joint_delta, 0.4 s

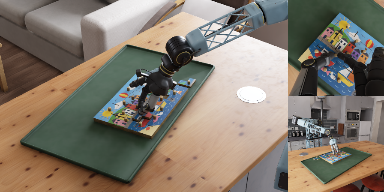R joints 71 83 72 112 80 -42 -79, 743 -142 60, 44 24 -87, 55 -83 5, 9, tips 0 -17 176, 30 118 163, 0 14 178, -30 114 166. Torso joints 728. Base. Camera 73 1161 1160, 37 -73 -58, -90 -44 -3

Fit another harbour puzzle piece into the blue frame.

R498505493497493505498491t500501499i500502498m500497499r500504496 B500500500
